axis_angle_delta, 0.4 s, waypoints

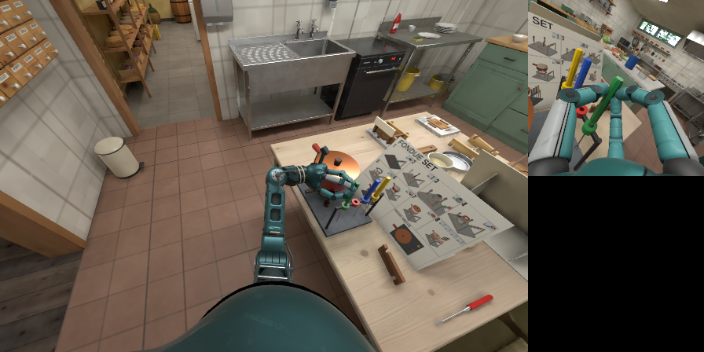R 517 -207 1070, -31 -95 -2, -95 31 -1, 9, tips 0 -21 153, 7 4 148, -7 4 148. Base. Head 9 49. Camera 107 12 1558, 65 10 -75, 15 -99 0

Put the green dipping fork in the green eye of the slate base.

position: 0.0 0.0 -1.8; rotation: 0.97 -0.24 0.04 0.8; gripper: 0.0; thumb: 0.0 1.8 -0.8; index: -0.8 -0.4 -0.5; middle: 0.8 -0.5 -0.5
base: 0.0 0.0 0.0
